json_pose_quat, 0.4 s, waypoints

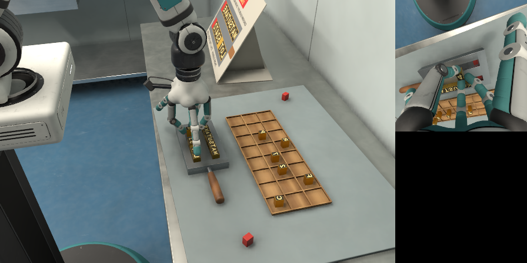R 436 55 67, -4 -1 -100, 94 33 -5, 16, tips 0 -15 147, 108 -35 133, 9 12 146, -10 14 147, -108 -35 133. Base. Camera 345 -717 656, 11 78 -61, 98 -17 -4
{"arm": {"position": [0.436, 0.055, 0.067], "rotation": [0.014, -0.580, -0.814, 0.019], "gripper": 0.016, "thumb": [0.000, -0.015, 0.147], "index": [0.108, -0.035, 0.133], "middle": [0.009, 0.012, 0.146], "ring": [-0.010, 0.014, 0.147], "little": [-0.108, -0.035, 0.133]}, "base": [0.000, 0.000, 0.000]}

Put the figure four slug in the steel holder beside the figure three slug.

{"arm": {"position": [0.436, 0.052, 0.055], "gripper": 0.012, "thumb": [0.000, -0.013, 0.146], "index": [0.109, -0.035, 0.132], "ring": [-0.009, 0.012, 0.146]}}
